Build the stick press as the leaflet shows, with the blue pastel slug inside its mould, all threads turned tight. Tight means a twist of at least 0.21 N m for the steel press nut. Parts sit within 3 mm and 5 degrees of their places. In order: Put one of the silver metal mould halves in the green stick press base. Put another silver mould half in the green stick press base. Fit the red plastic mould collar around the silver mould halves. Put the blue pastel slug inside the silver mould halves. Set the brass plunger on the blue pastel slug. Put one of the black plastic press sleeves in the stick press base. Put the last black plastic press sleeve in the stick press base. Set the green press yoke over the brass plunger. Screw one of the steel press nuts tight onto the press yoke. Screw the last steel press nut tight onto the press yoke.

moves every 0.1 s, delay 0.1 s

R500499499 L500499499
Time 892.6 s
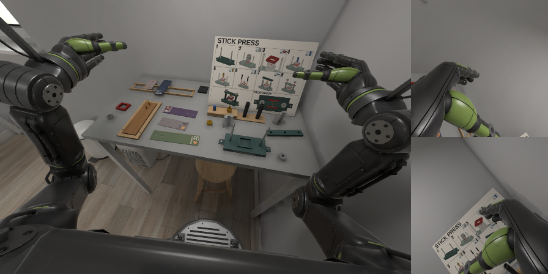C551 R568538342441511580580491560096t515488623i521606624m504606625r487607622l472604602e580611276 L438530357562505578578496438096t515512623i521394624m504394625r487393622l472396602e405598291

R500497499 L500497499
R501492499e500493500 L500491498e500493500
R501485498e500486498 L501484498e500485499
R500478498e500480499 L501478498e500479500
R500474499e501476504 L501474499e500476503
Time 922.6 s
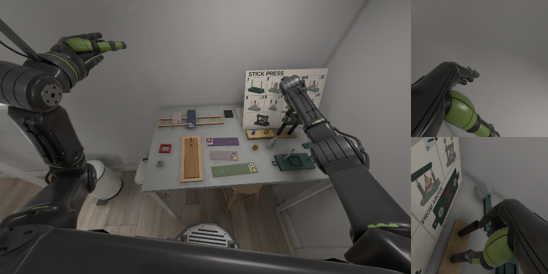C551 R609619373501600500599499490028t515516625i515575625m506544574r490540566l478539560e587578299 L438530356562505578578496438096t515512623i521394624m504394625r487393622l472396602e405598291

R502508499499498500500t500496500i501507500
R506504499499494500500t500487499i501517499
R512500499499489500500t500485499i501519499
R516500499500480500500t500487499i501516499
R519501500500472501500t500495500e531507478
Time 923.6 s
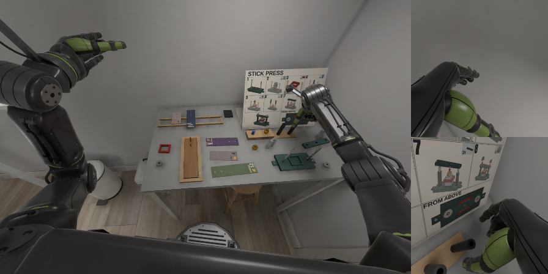C551 R620621374501600498583501556047t515504625i515589625m506544574r490540566l478539560e604582285 L438530356562505578578496438096t515512623i521394624m504394625r487393622l472396602e404598290

R511504500501482500500
R507502500501490500500
hold
hold
hold
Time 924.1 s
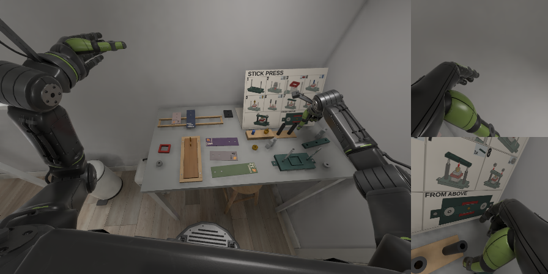C551 R624623374501600499568500574046t515505624i515589626m506544574r490540566l478539560e609582279 L438530356562505578578496438096t515512623i521394624m504394625r487393622l472396602e404598290

hold
hold
R494490495500499500500
R486480492500497499500
R474475487501492497500e510497490
R464476481502488496500e513498485
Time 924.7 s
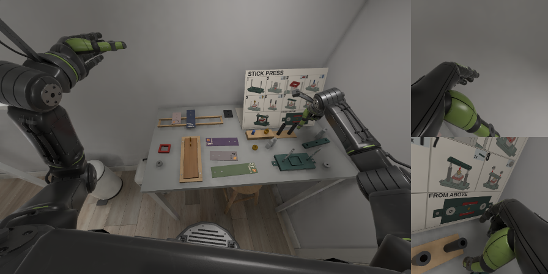C551 R621619373501600499566500575046t515505624i515589626m506544574r490540566l478539560e610582278 L438530356562505578578496438096t515512623i521394624m504394625r487393622l472396602e404598290

R459478478503484495500
R457479478504481494500
R457480478505478494500
R458480478505477494500
R458479477506476494500
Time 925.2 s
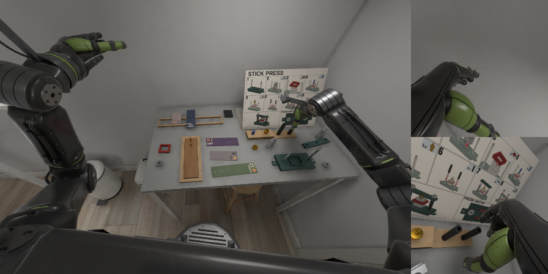C551 R600607363511599509539488591046t515505624i515589626m506544574r490540566l478539560e618582268 L438530356562505578578496438096t515512623i521394624m504394625r487393622l472396602e404598290

R457480477507475494500
R457480477508475495500
R458480477508475496500
R459479478508477497500e507491492
R459480478507479498500
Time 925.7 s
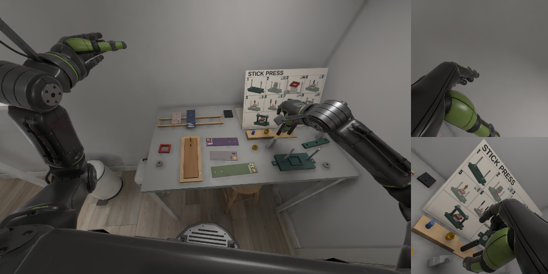C551 R577596352514595528493473596046t515505624i515589626m506544574r490540566l478539560e622580261 L438530356562505578578496438096t515512623i521394624m504394625r487393622l472396602e404598291

R459481478506482499500
R460483478506485500500
R467491482504490500500
R477500488502495500500
R488502494
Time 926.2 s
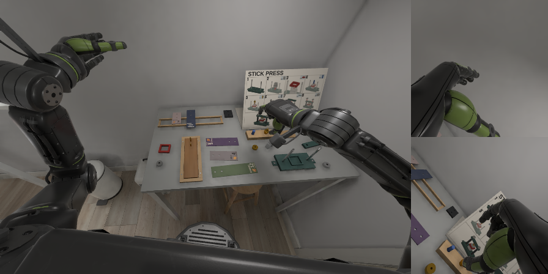C551 R555588342506591542464463586046t515505624i515589626m506544574r490540566l478539560e623579261 L438530357562505578578496438096t515512623i521394624m504394625r487393622l472396602e405598291

hold
hold
hold
hold
B500500501
B500497508
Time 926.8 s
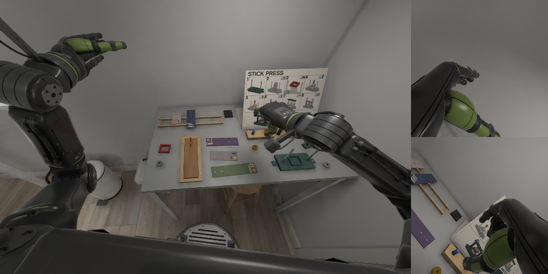C551 R552589340505590542463462585046t515505624i515589626m506544574r490540566l478539560e621580262 L438530357562505578578496438096t515512623i521394624m504394625r487393622l472396602e405598291

B499491520
B499485535
B499480548
B499476558
B499473566
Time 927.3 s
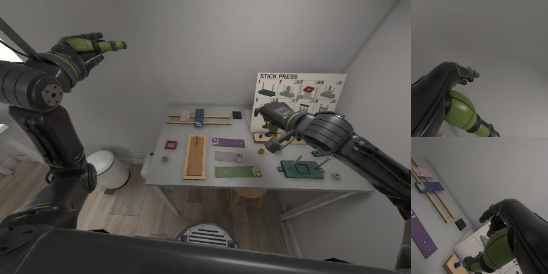C551 R553589340505590542463462585046t515505624i515589626m506544574r490540566l478539560e622580260 L439530356562505578578496438096t515512623i521394624m504394625r487393622l472396602e405598293

R500499499 B499471571
B499470572
B499471570
B499473565
B499476557
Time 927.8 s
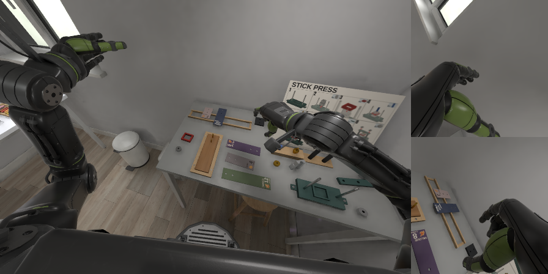C551 R552589341505590542463462585046t515505624i515589626m506544574r490540566l478539560e621580260 L438530357562505578578496438096t515512623i521394624m504394625r487393622l472396602e404598293

B499481546
B499487533
B499492520
hold
hold
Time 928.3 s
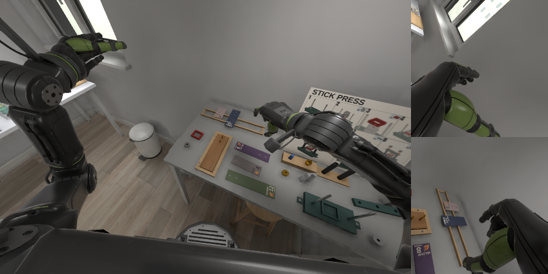C551 R552589341505590542463462585046t515505624i515589626m506544574r490540566l478539560e621580262 L438530357562505578578496438096t515512623i521394624m504394625r487393622l472396602e404598291

hold
hold
hold
hold
Re495510501
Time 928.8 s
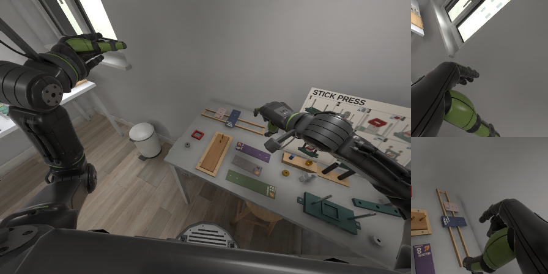C551 R552589340505590542463462585046t515505624i515589626m506544574r490540566l478539560e622580262 L438530357562505578578496438096t515512623i521394624m504394625r487393622l472396602e405598290

Re488523501
R499499499e483530501
Re480531501
R500499499e477531502
Re474531502
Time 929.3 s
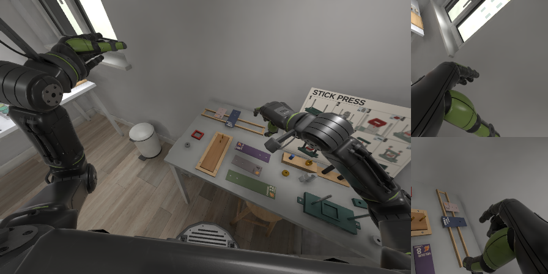C551 R552589340505591542463462585046t515505624i515589626m506544574r490540566l478539560e615592263 L438530357562505578578496438096t515512623i521394624m504394625r487393622l472396602e405598290

Re471531502
R501499499e473526502
Re484515502
hold
hold
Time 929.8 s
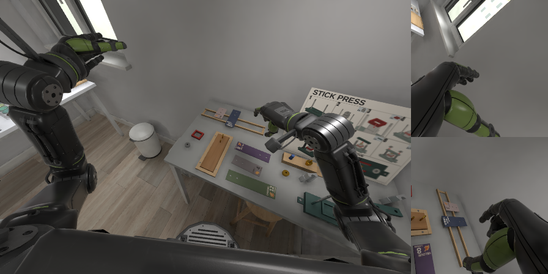C551 R552589340505591542463463585046t515505624i515589626m506544574r490540566l478539560e602605263 L438530357562505578578496438096t515512623i521394624m504394625r487393622l472396602e405598290

R509495496t500503500i500497500
R521493492t500512500i500489500
R534500488t500507500i500493500
R543508486500499500500t500508500i500492500m500500499r500500499l500500499
R547512485499497499500t500501500m501500500r499500500l501500500
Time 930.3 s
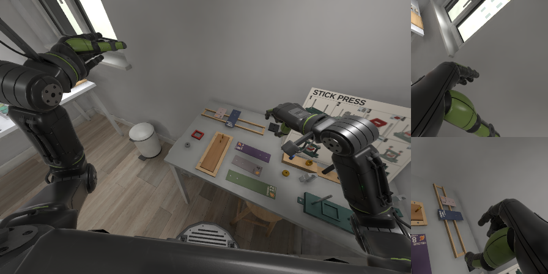C551 R563588337505591542463463585034t515513624i515580626m506544574r490540566l478539560e608603257 L438530356562505578578496438096t515512623i521394624m504394625r487393622l472396602e405598290

R547514485499496499500t500502500m500500501r499500500e520491449
R546516486499494499500t500499500m500500501r500500501e514491452
R546516486498491498500t501512499i501487498m500500498r500500499l500500499e511489458
R547514486497487496500t500502500i500499500m500500499r501500500l500499500e509487467
R547514486497484495500t500508499i500494499m500500499r500500499l500500499e508487478
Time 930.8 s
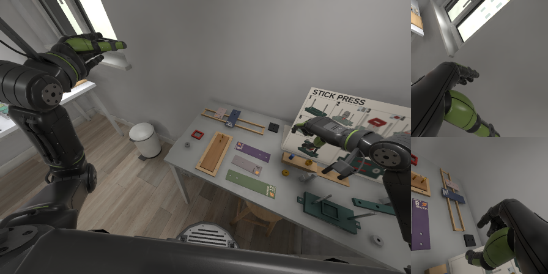C551 R590597329502592540452466581023t515519624i516571625m506544573r490540566l479539559e618598230 L438530357562505578578496438096t515512623i521394624m504394625r487393622l472396602e404598291

R547515486497480494500t499496500i499507501m500500501r500500501l500500501e508487488
R546514486497476493500e509486499
R545512487498472491500
R543512487499471491500
R540512487500470491500
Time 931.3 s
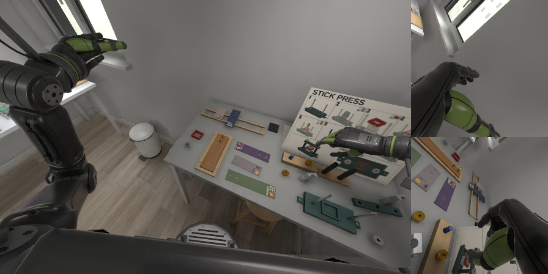C551 R615606321497594535418478553028t515517624i515577626m506544574r490540567l478539560e623591225 L438530357562505578578496438096t515512623i521394624m504394625r487393622l472396602e404598291

R539512488501470490500
R540512488502471490500
R542513487502472490500
R544514486503472491500
R543516486504475492500e502484530
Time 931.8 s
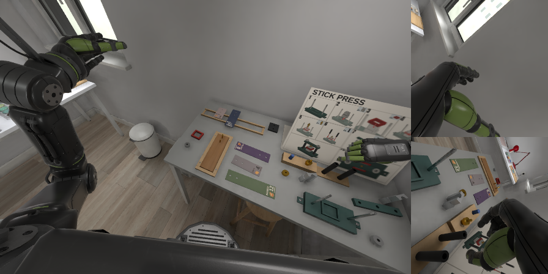C551 R638614314494593536400493501028t515517624i515577626m506544574r490540567l478539560e628580236 L438530357562505578578496438096t515512623i521394624m504394625r487393622l472396602e404598291

R533517489503482494500e500488524
R522517492502490496500e499494518
R510511496
R502503499500499498500
Ri501499500
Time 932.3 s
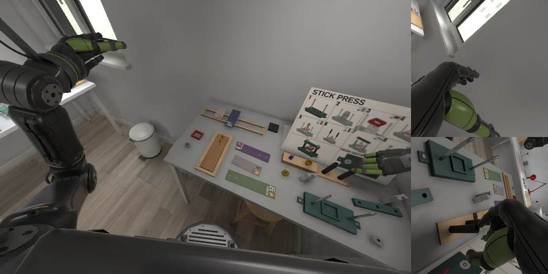C551 R651621310490592538403499477029t515517624i514578626m506544574r490540567l478539560e628575248 L438530357562505578578496438096t515512623i521394624m504394625r487393622l472396602e404598291

R498501500499500499500
R499501500i501498499
hold
R497499500i501498500
R490491502e503497492
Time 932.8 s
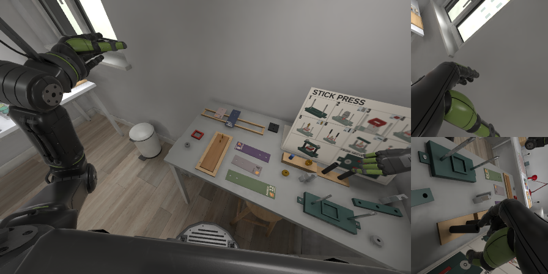C551 R651621310491592537403499477029t515517624i515577625m506544574r490540567l478539560e628575248 L438530357562505578578496438096t515512623i521394624m504394625r487393622l472396602e404598291

R481482505500500499500e505493486
R467479509500500498500
R454480512i499501500
R448482513501500499500
R447482514501501498500
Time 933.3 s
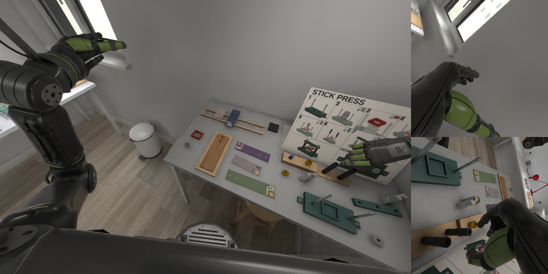C551 R635612315493593537403502477028t515517624i515576625m506544574r490540567l478539560e630573241 L438530357562505578578496438096t515512623i521394624m504394625r487393622l472396602e404598291

R448483514501501498500
R448484514502501498500
R448484514502501498500
R448484514501501498500
R449484515501500498500
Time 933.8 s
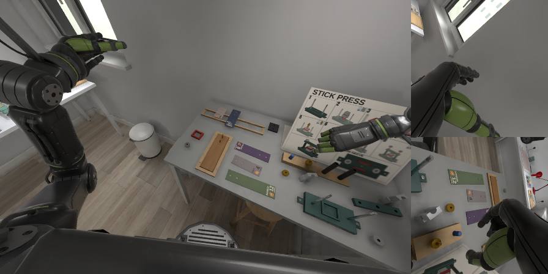C551 R607604323499592539403508479028t515517624i515577625m506544574r490540567l478539560e629576242 L438530357562505578578496438096t515512623i521394624m504394625r487393622l472396602e404598291

R448484515502500498500
R448484514502501498500
R449484513501501498500
R450484513501500498500
R449484514501500498500
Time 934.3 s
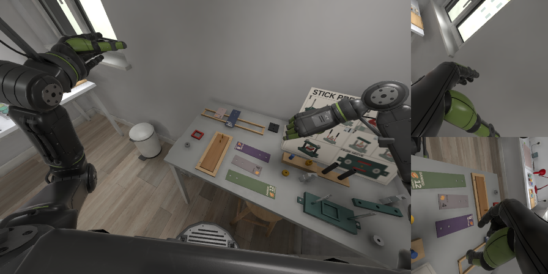C551 R579595332503591540403512479028t515517624i515577625m506544574r490540567l478539560e623581258 L438530357562505578578496438096t515512623i521394624m504394625r487393622l472396602e404598291

R449484514
R451487513501501499500
R460495510
R471502507501500500500
R486503503
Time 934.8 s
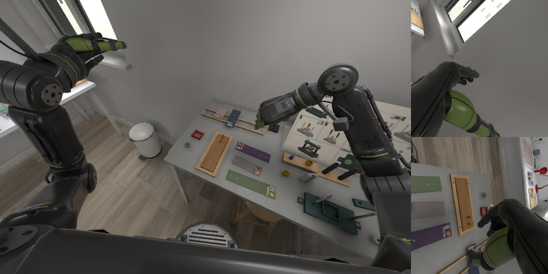C551 R554590340506591541403516480028t515517624i515577625m506544574r490540567l478539560e611582277 L438530356562505578578496438096t515512623i521394624m504394625r487393622l472396602e405598290

hold
hold
hold
R500499499
hold
B500501497
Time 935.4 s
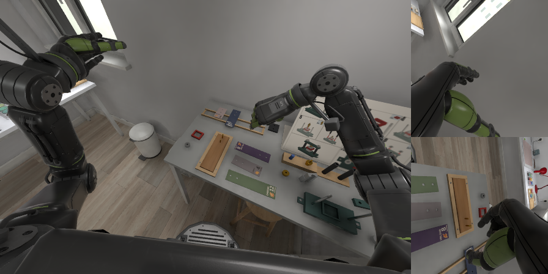C551 R552591340506591541403515480028t515517624i515577625m506544574r490540567l478539560e609583279 L438530356562505578578496438096t515512623i521394624m504394625r487393622l472396602e404598290

B501505487
B501511472
B502517458
B503522447
B504526438
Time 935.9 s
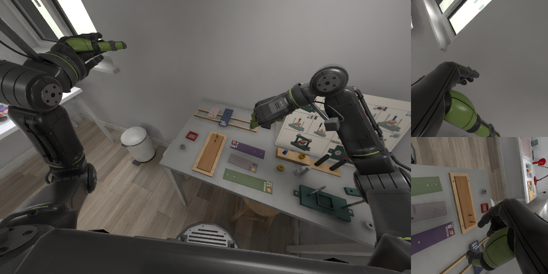C551 R551591341506591541403515480028t515517624i515577625m506544574r490540567l478539560e608583281 L438529356562505578578496438096t515512623i521394624m504394625r487393622l472396602e404598288

B504528432
B505529428
B505529428
B505528431
B504526437
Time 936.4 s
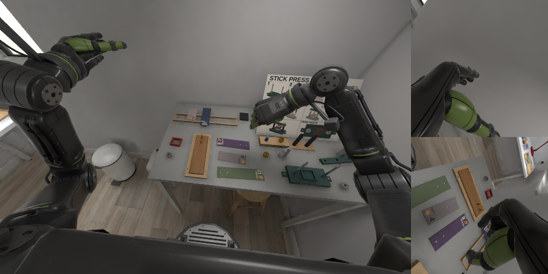C551 R552591341506591541403515480028t515517624i515577625m506544574r490540567l478539560e609583282 L438530357562505578578496438096t515512623i521394624m504394625r487393622l472396602e405598288

B503522446
B502518456
B502512469
B501506484
hold
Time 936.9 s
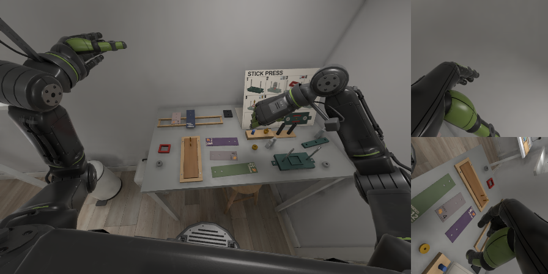C551 R552591340506591541403515480028t515517624i515577625m506544574r490540567l478539560e610583280 L439530356562505578578496438096t515512623i521394624m504394625r487393622l472396602e405598290

hold
hold
hold
hold
hold
